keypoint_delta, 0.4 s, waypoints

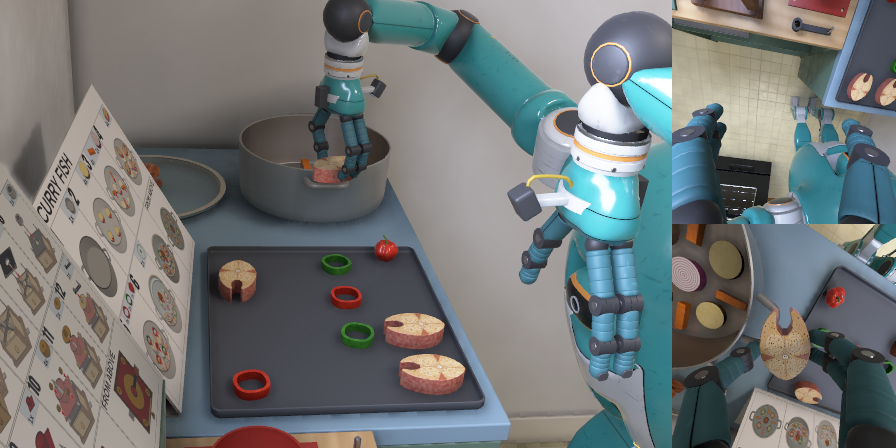R 42 507 1222, 1 100 1, 62 0 -79, 49, tips 0 -33 145, 12 34 147, -12 33 147. L 244 388 625, 0 100 0, -26 0 96, 126, tips 0 75 145, 12 -74 147, -12 -74 147. Base. Camera 651, 4 45 89, 100 -8 0

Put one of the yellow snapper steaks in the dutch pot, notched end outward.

R506483663505500484500499520t500506499i500496500m500496499 L500500500500500500500500500 B500500500
